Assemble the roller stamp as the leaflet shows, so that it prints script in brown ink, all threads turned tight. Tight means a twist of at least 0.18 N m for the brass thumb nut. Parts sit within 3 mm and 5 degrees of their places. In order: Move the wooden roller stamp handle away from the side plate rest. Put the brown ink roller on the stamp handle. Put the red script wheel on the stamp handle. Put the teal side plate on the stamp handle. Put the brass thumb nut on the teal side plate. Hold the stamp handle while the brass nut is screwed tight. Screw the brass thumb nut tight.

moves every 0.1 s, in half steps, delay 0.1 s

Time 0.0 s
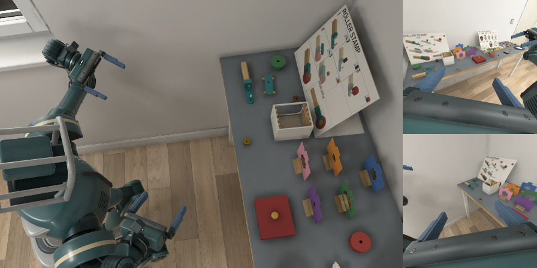C563 R460733318539537584592487463110e465774236 L414732416588528461456517412110e360789458

hold
R500498500 L500498500
R500490500e500490500 L500490500e500490500
R500480500e500480500 L500480500e500480500
R500470500e500470500 L500470500e501470498
R500462500e500462500 L500462500e501462498
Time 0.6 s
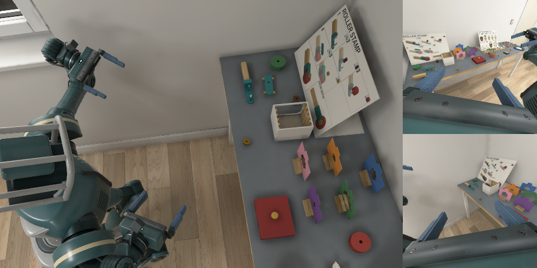C563 R460730318539537584592487463110e465770236 L414729416588528461456517412110e360785458

R500454500e500452500 L500454500e500452500
R500446500e503444499 L500446500e496444505
R500448500e503446499 L500448500e496446505
R500456500e500458500 L500456500e499458502
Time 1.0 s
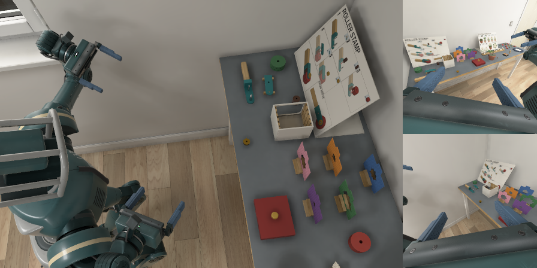C563 R460720318539537584592487463110e465759236 L414719416588529461456517412110e359774459

R500460500e500460500 L500460500e501462498
R500460500e500460500 L500460500e501460498
R500456500e500456500 L500456500e500456500
R500456500e500456500 L500456500e500456500
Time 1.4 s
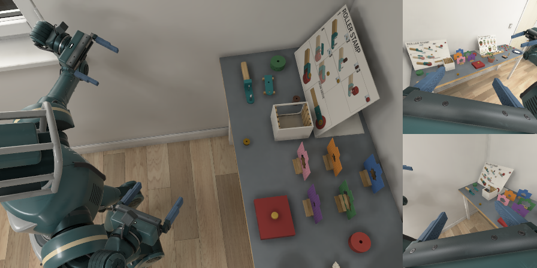C563 R460711318539537584592487463110e465750236 L414710416588529461455517412110e359765459

R500456500e500456500 L500456500e500456500
R500458500e500458500 L500458500e500458500
R500460500e500460500 L500460500e500460500
R500462500e500462500 L500462500e501462498
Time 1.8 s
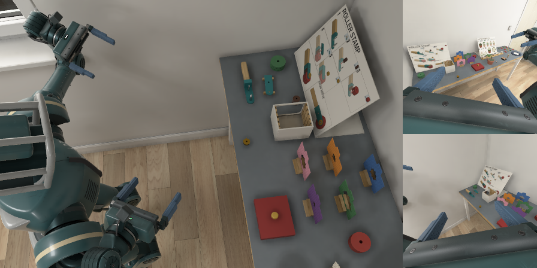C563 R460702318539537584592487463110e465741236 L414701416588529461455517412110e359756459

R500460500e500460500 L500460500e501460498
R500456500e500456500 L500456500e500458500
R500456500e500456500 L500456500e500456500
R500456500e500456500 L500456500e500456500
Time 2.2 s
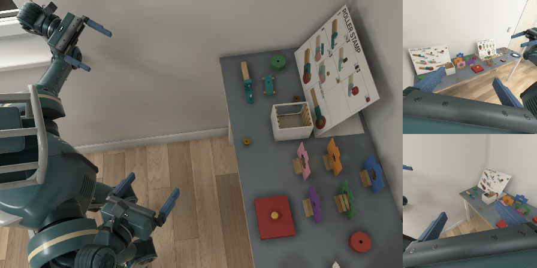C563 R460692318539537584592487463110e465732236 L414691416588528461455517412110e359747458

R500456500e500456500 L500456500e500456500
R500456500e500456500 L500456500e500456500
R500456500e500456500 L500456500e500456500
R500458500e500458500 L500458500e500458500
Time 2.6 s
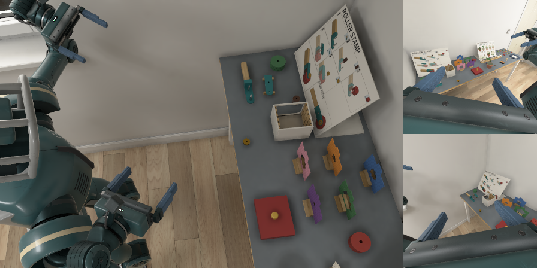C563 R460684318539537584592487463110e465722236 L414683416588529461455517412110e359738459

R500460500e500460500 L500460500e500460500
R500464500e500464500 L500464500e503464499
R500472500e497474501 L500472500e504474495
R500484500 L500484500e502486494
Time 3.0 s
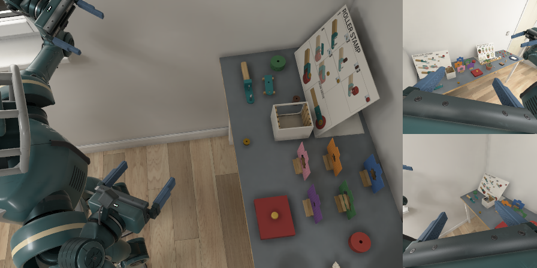C563 R460676318539537584592487463110e465715236 L414674416588529461456517412110e360730458

Le503494497
hold
hold
L500498500
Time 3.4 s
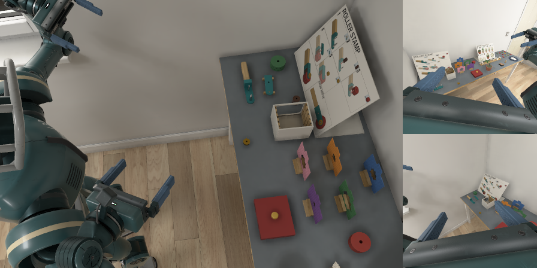C563 R460674318539537584592487463110e465715236 L414673416588529461455517412110e360730458

hold
L502502501
L506512502500500506500
L511528504502500513500
L525554506503498518500
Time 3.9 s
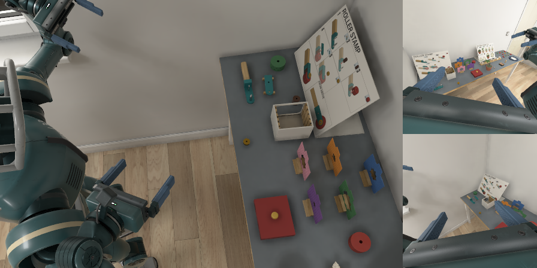C563 R460674318539537584592487463110e465715236 L415675416587531461455515412110e359730458

L539580511504498520500
L545596511503498522500
L549602512503498522500
L549602510502498520500
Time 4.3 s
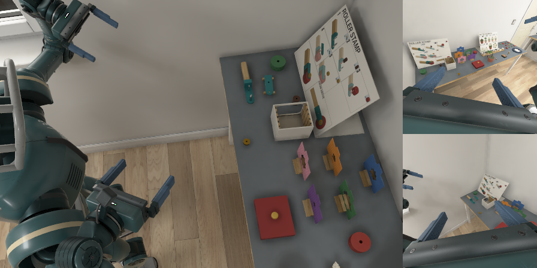C563 R460674318539537584592487463110e465714236 L423692418581545463454511412110e358740453

L549602510503498518500e494550468
L547602509505498518500e493544470
L547600509505498518500
L549600510503498518500
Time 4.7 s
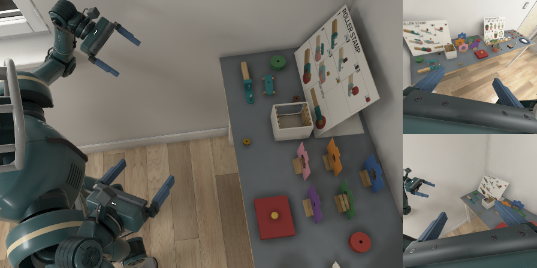C563 R460674318539537584592487463110e465714236 L434714420575556465454506412110e356749447

L547594511503498518500
L541586511503498518500
L533570509503498516500
L525552506504498514500e513506494
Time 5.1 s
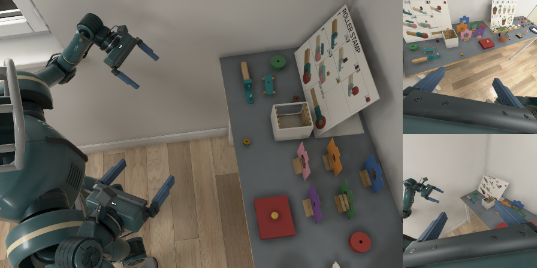C563 R460674318539537584592487463110e465714236 L443733422567566466454502411110e355752444

L517534506503498511500
L508518502
hold
hold
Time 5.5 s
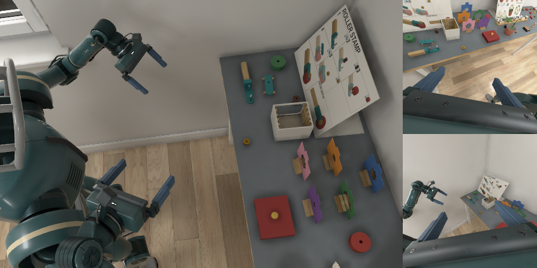C563 R460674318539537584592487463110e465715236 L446740423563571468455500411110e357753444

hold
B501500500
B507498503
B519496507
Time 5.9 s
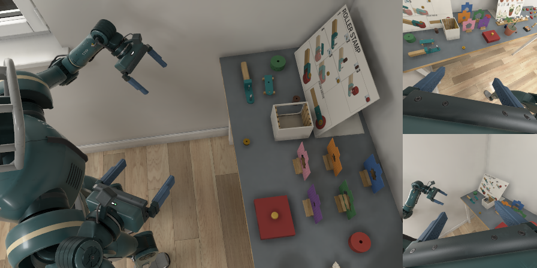C563 R461674318539537584592487464110e466715236 L446739423563571468455500411110e358753444

B532493512
B544490516
B553488519
L502500501 B560487521
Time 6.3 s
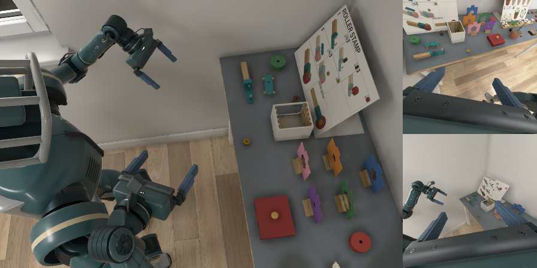C563 R481674328534537586594487468110e487714244 L461739432565571472460500408110e370753447

B563486523
B563486523
B561487522
B556488520
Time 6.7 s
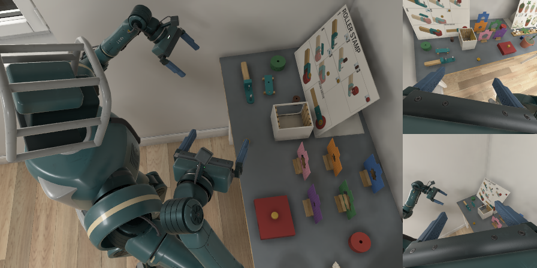C563 R505674340529537588596487474110e519714259 L479740443566571475465500406110e388753453

B549489518
B540491515
B527494510
B515497505
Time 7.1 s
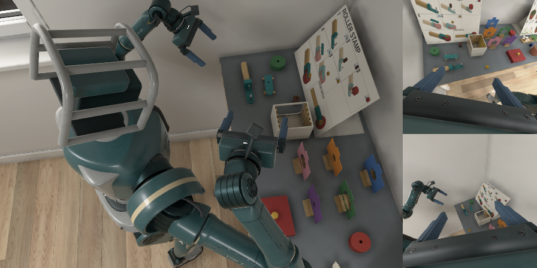C563 R523675351525537589597488478110e539715270 L492740452567571478469500405110e400753458

hold
hold
B500500501
B503499501
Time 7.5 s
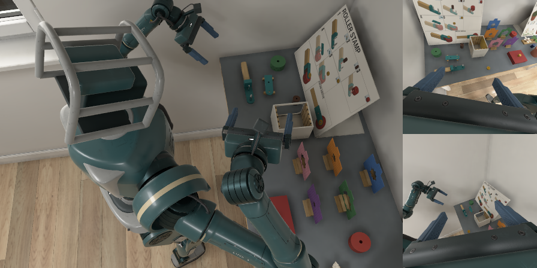C563 R523674351525537589597487479110e541714271 L492739452567571479470500405110e401753459

B505499502
B505499502
B506499502
B506498502
